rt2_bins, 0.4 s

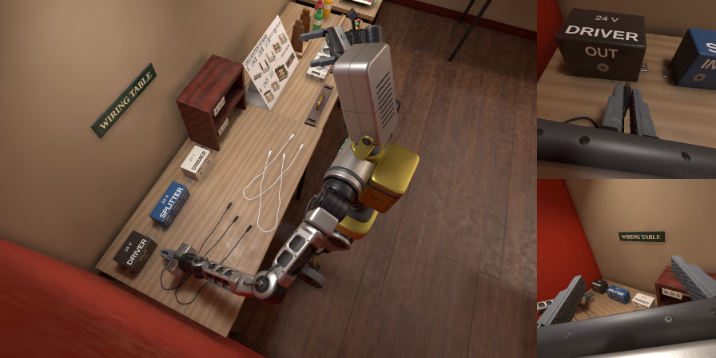R 340 -126 598, 72 69 -7, 70 -72 2, 110. L 513 583 67, 86 12 -49, 7 -99 -11, 10. Base. Camera 27 625 1239, 24 -40 -88, -85 -53 1

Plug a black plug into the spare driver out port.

0 128 128 128 128 128 128 0 145 158 114 108 141 139 254 128 128 128
